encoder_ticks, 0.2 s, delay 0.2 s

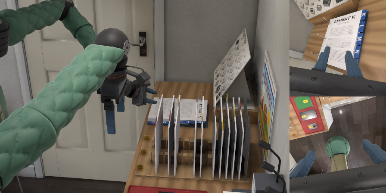R joints 97 48 -82 122 -79 98 -104, 624 -145 489, 0 0 -100, 0 -100 0, 110. L joints 75 83 -111 122 6 -76 58, 619 625 157, 59 61 -53, 7 -69 -72, 36. Torso joints 816. Base. Camera 870 -1154 1081, -14 88 -46, 99 15 -2
3154,2590,1114,3439,1149,3168,863,110,2901,2994,780,3434,2112,1184,2707,36,816,0,0,2048

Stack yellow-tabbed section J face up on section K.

3153,2589,1113,3437,1148,3168,861,110,3004,2953,845,3440,2381,1056,2837,22,816,0,0,2048
